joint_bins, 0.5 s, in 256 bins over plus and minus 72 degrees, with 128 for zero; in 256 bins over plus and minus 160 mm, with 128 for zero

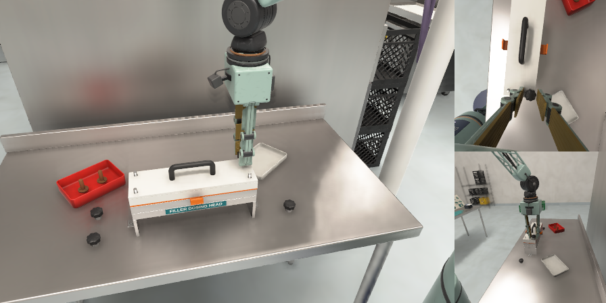R joints 45 23 118 0 39 -43, 468 -445 1013, 0 0 -100, -4 -100 0, 38. Torso joints 80. Base. Camera 674 234 1505, -19 -80 -57, -97 23 1

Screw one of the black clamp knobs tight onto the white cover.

128 128 128 128 128 51 55 128 128 128 128
